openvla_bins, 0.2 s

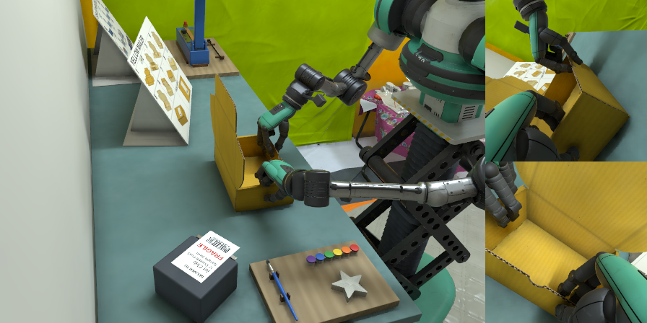R 83 -27 1179, 1 88 48, -95 15 -26, 0, tips 14 40 123, 24 52 125, 2 51 125, -10 43 56, -22 42 51. L 58 75 1040, -47 54 70, 9 82 -57, 15, tips 15 -33 122, 23 -64 124, 6 -62 124, -10 -41 62, -22 -40 56. Base. Camera 689, 4 -83 -56

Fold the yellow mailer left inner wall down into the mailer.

128 128 128 128 128 128 0 128 128 128 128 128 128 128 130 129 128 128 128 128 128 128 128 129 130 103 123 116 0 128 126 128 128 129 128 128 129 128 128 128 128 128 128 128 128 128 128
